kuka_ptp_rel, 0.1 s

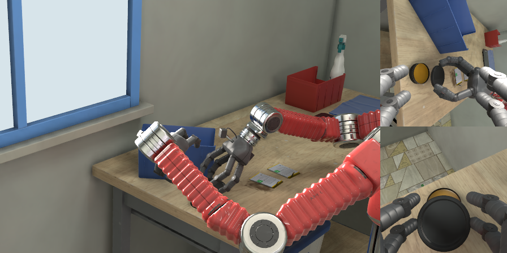R joints 63 -3 -66 83 48 -67 100, 527 243 955, 29 60 -75, 90 -44 0, 56, tips 18 -36 147, 18 36 147, -18 41 147, -18 -41 147. L joints 31 57 0 90 -72 87 -75, 530 382 1067, 34 -78 -53, -12 -59 80, 86, tips 18 51 147, 18 -51 147, -18 -51 146, -18 52 147. Torso joints 444. Camera -465 1536 1773, 60 -71 -37, -75 -66 6

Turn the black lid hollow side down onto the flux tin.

R: PTP_REL {A1 0.01, A2 -0.85, A3 -0.13, A4 -1.71, A5 -0.07, A6 0.74, A7 -0.61}
R: GRIP(56.5)
L: PTP_REL {A1 0.00, A2 -0.01, A3 0.00, A4 -0.07, A5 0.01, A6 0.02, A7 -0.06}
L: GRIP(86.9)
